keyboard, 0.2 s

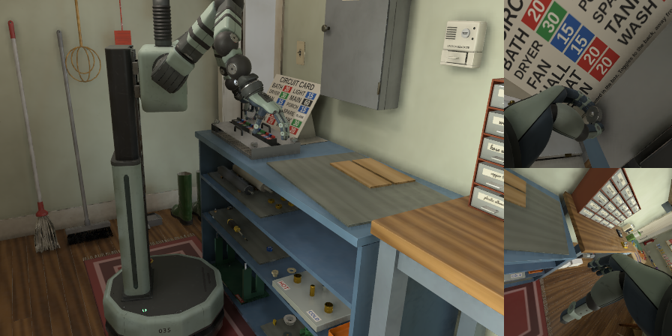R 56 318 1192, 0 100 0, 87 0 -49, 81, tips 13 -10 103, 18 89 104, 3 90 105, -11 90 102. L 0 501 2178, 0 100 -1, -91 0 -42, 28, tips 12 -19 104, 20 -59 106, 5 -59 106, -8 -35 53. Base. Camera 566, 0 33 94, 100 -1 0

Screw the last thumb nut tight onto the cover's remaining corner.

L> q21 j1
